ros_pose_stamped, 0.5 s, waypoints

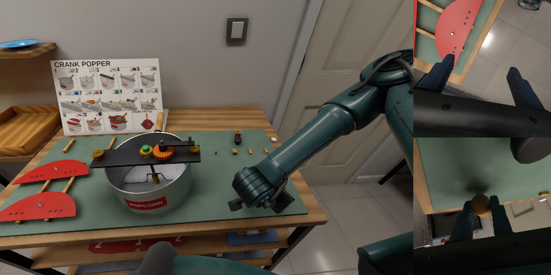R 336 -279 880, 30 -64 -71, 93 35 8, 24. L 364 360 1032, 0 -1 -100, -100 -8 0, 78. Base. Head -13 41. Camera 112 -19 1312, 74 -17 -65, -23 -97 0
right_pose: {position: {x: 0.3363, y: -0.2787, z: 0.8800}, orientation: {x: 0.540, y: 0.751, z: -0.184, w: 0.332}}
right_gripper: {position: 0.0241}
left_pose: {position: {x: 0.3644, y: 0.3603, z: 1.0320}, orientation: {x: 0.736, y: -0.677, z: 0.004, w: 0.002}}
left_gripper: {position: 0.0777}
base: {forward: 0.0000, left: 0.0000, turn_left: 0.000}
head: {pan: -0.229, tilt: 0.708}

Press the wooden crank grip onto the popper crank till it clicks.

right_pose: {position: {x: 0.3724, y: -0.2695, z: 0.8901}, orientation: {x: 0.796, y: 0.477, z: 0.022, w: 0.371}}
right_gripper: {position: 0.0000}
left_pose: {position: {x: 0.3643, y: 0.3601, z: 1.0318}, orientation: {x: 0.736, y: -0.677, z: 0.004, w: 0.002}}
base: {forward: 0.0000, left: 0.0001, turn_left: 0.000}
head: {pan: -0.227, tilt: 0.708}
